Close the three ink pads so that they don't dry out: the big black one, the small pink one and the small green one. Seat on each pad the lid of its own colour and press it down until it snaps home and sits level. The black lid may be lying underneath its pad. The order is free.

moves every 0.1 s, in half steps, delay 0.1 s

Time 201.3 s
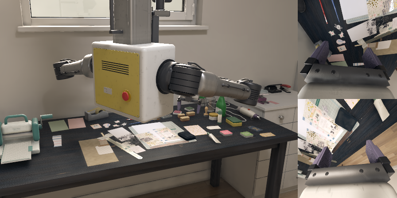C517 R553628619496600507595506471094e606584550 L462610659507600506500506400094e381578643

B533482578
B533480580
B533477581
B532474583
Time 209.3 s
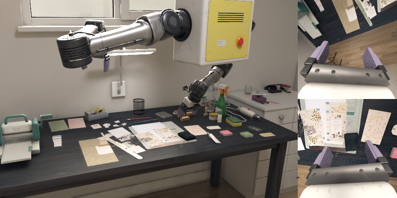C517 R554640625473587541582499557090e610580672 L439564571495600508597506478094e438532487

R521552491507508505500
R513536494504506503500
R508524497502504504500
hold
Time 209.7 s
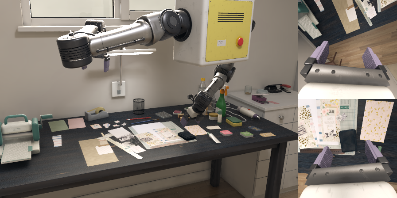C517 R557649623472585545585500553090e613585668 L439564571495600508597506478094e438532487

hold
R500500500
hold
hold
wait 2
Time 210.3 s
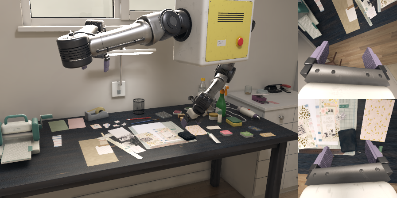C517 R558649623472585545585500553090e613585667 L439564571495600508597506478094e438532487

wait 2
R495510507
R490522513
R484534518
R482542520
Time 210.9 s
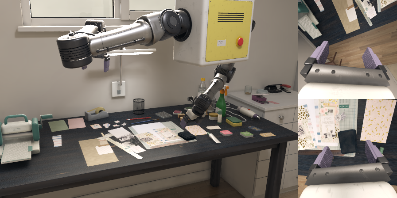C517 R557651624472585545585500553090e613585667 L439564571495600508597506478094e438532487

R482544520
R486540518
R492534513
R495528509
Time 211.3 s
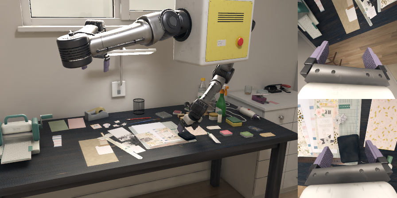C517 R553661629472585545585500552090e611586666 L439564571495600508597506478094e438532487

R497520504
R498512502
R500506500
R500502500
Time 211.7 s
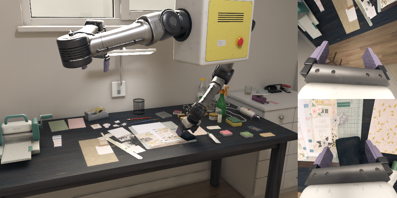C517 R552665630472585545585500552090e610587665 L439564571495600508597506478094e438532487

hold
hold
R500500500500500498460
R500500500500500498460
R500500500500500500460
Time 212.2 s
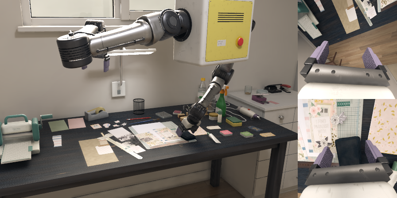C517 R552666630472585545585500553090e610587665 L439564571495600508597506478094e438532487

R500500500500500500460
R500500500500500500460
R500500500500500500460
R500500500500500500490
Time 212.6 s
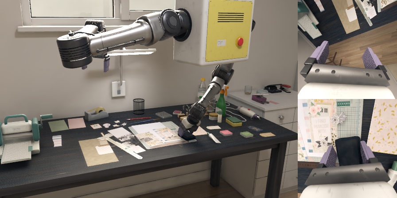C517 R552666630472585545585500553065e610587665 L439564571495600508597506478094e438532487

R500500500500500500490
R500500500500500500490
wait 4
R502484502
R505468509
R516452528
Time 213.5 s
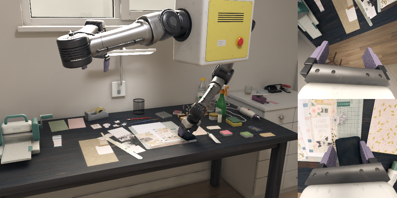C517 R552663630472585545585500553064e611585667 L439564571495600508597506478094e438532487

R528444547e534456546
R540456568e546446551
R548476583e558444545
R550494583e559448535
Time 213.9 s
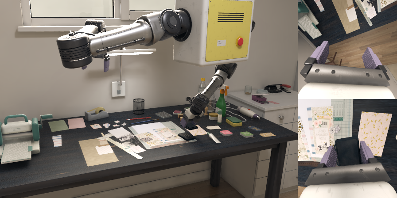C517 R558654640472585545585500553064e617578675 L439564571495600508597506478094e438532487

R545506575e552456526
R538522564e538472514
R530534551e525486505
R522540534e510500497
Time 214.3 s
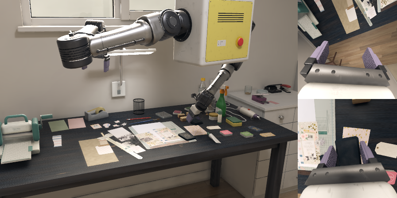C517 R568656658472585545585500553064e630568681 L439564571495600508597506478094e438533487

R512542519
R505540507
R500534502
R500524502
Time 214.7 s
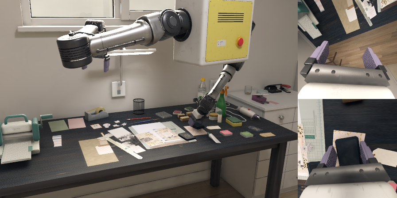C517 R571664661472585545585500553064e629569679 L439564571495600508597506478094e438532487

R500516500
hold
hold
hold
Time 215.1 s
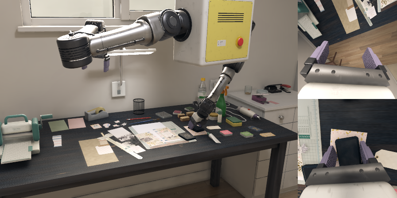C517 R571668661472585545585500553064e628572678 L439564571495600508597506478094e438532487

hold
R500500500500500500525
hold
hold
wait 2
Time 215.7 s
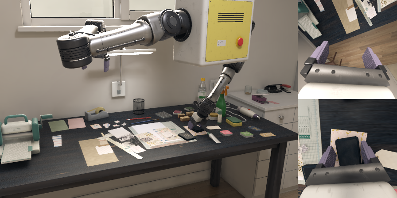C517 R571668661472585545585500553074e628571678 L439564571495600508597506478094e438532487

hold
hold
hold
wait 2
R500488498
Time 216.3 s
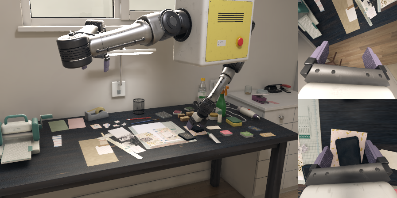C517 R571668661472585545585500553089e628572678 L439564571495600508597506478094e438532487

R499472494
R494454485
R488440469
R479444446
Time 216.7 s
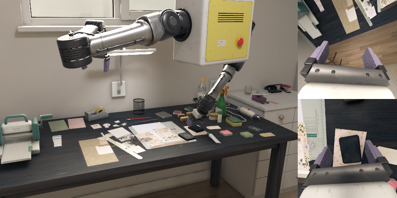C517 R570659658472585545585500553089e630569680 L439564571495600508597506478094e438532487

R473456427e469520492
R465474412
R465490410
R467498413
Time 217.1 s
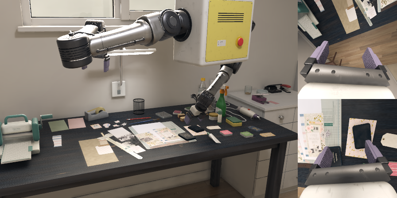C517 R564652643472585545585500553089e625573678 L439564571495600508597506478094e438532487

R472502421
R476506436
R480508450
R488508465
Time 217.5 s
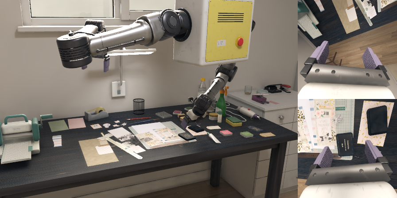C517 R558653627472585545585500553089e616583669 L439564571495600508597506478094e438532487

R493506479
R497504492
R498502498
hold
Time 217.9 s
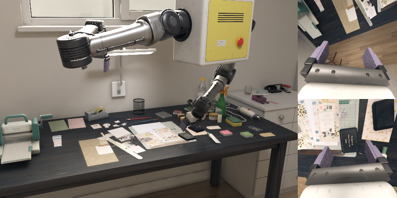C517 R556654623472585545585500553089e613587665 L439564571495600508597506478094e438532487

hold
R497508506500502500500
R494516515500504500500
R491526523500506500500
R489534527500506500500e490498501
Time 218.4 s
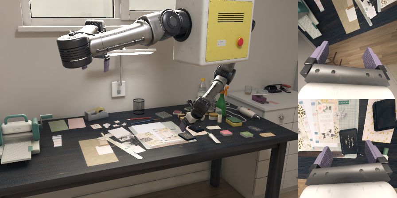C517 R556656624473585545586500551089e612587665 L439564571495600508597506478094e438532487

R489536526502504500500
R490534521502504500500
R494530515
R495524509
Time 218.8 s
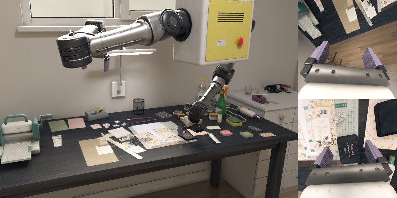C517 R553664630475584547588499548089e610587664 L439564571495600508597506478094e438532487

R497516504
R498510502
R500506502
hold
